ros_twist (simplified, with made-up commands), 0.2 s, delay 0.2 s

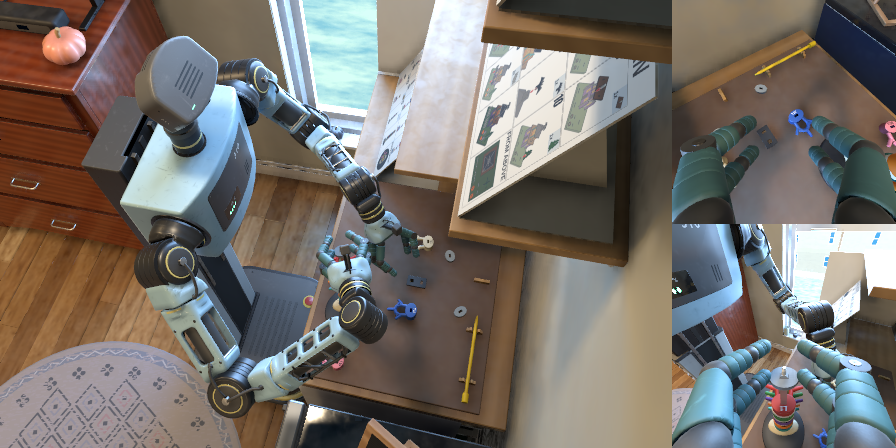R 370 -80 1144, -42 82 -39, 89 46 1, 26, tips 19 -21 131, 19 22 131, -19 22 131, -19 -22 131. L 478 17 927, 52 -37 -76, -58 -82 0, 57, tips 19 37 131, 19 -36 131, -19 -36 131, -19 36 131. Base. Camera 589 -631 2257, -19 47 -87, 97 24 -8

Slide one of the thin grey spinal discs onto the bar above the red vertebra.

right_twist: {linear: {x: 0.002, y: -0.002, z: -0.164}, angular: {x: 0.00, y: 0.00, z: 0.00}}
right_gripper: {position: 0.026}
right_thumb: {thumb_x: 0.000, thumb_y: 0.000, thumb_z: 0.000}
right_index: {index_x: 0.000, index_y: 0.000, index_z: 0.000}
right_middle: {middle_x: 0.000, middle_y: 0.000, middle_z: 0.000}
right_ring: {ring_x: 0.000, ring_y: 0.005, ring_z: 0.000}
left_twist: {linear: {x: 0.000, y: 0.000, z: 0.000}, angular: {x: 0.00, y: 0.00, z: 0.00}}
left_gripper: {position: 0.057}
left_thumb: {thumb_x: 0.000, thumb_y: 0.000, thumb_z: 0.000}
left_index: {index_x: 0.000, index_y: 0.000, index_z: 0.000}
left_middle: {middle_x: 0.000, middle_y: 0.000, middle_z: 0.000}
left_ring: {ring_x: 0.000, ring_y: 0.000, ring_z: 0.000}
cmd_vel: {linear: {x: 0.000, y: 0.000}, angular: {z: 0.00}}
